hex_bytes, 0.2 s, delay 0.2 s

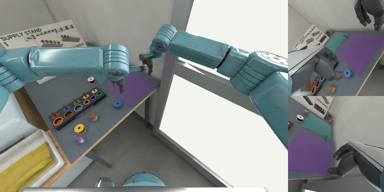R 20 356 479, 0 100 0, -34 0 94, 39, tips 15 20 124, 21 74 125, 4 73 125. L -114 356 347, 0 100 0, 52 0 -85, 38, tips 15 -20 124, 21 -74 125, 4 -73 125. Base. Head 0 50. Camera 518, 0 77 64, 100 0 0

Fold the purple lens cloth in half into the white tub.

7858558FB8008008009818008008008008008008008008008917D69018008008009A0800800800800800800800800800800800800800800
